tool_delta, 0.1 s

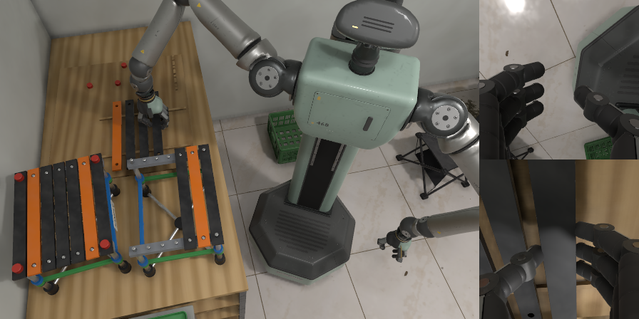R -325 1151 907, 3 100 1, 98 -3 18, 28, tips 0 -23 144, 23 23 146, 0 22 146, -23 22 146. L 627 1515 526, 0 100 0, -95 0 31, 30, tips 0 25 145, 23 -23 146, 0 -23 146, -23 -23 146. Base. Camera 2050, 0 84 54, 100 0 0

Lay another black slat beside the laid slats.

R499501437497499500485t500529487i500486496m500484495r500486495 L500500500500500500499t500500499i500500500m500500500r500500500 B500500500
